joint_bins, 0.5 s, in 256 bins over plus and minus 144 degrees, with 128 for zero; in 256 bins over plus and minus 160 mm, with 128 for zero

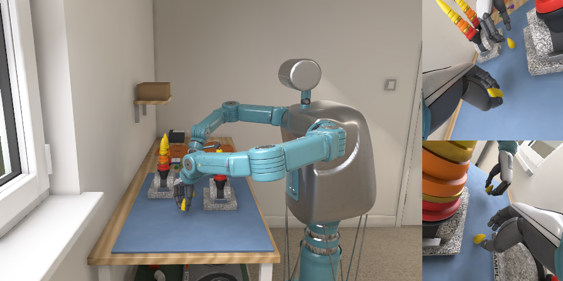R joints 106 32 -104 95 91 -41 2, 559 -51 76, 0 0 -100, 48 88 0, 35, tips 15 22 125, 24 72 125, 7 72 126. L joints 101 43 -100 93 92 -42 -6, 581 144 55, -1 1 -100, -58 81 1, 16, tips 15 -28 124, 24 -60 125, 7 -59 125. Torso joints 205. Base. Camera 514 1286 573, -3 -97 -23, -100 2 1

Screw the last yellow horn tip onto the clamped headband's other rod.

125 127 126 127 126 131 128 96 128 128 128 128 128 128 128 128 128 128 128 128 128 128 128 128 5 128 128 128 128 128 128 128 128 128 128 128 128 128
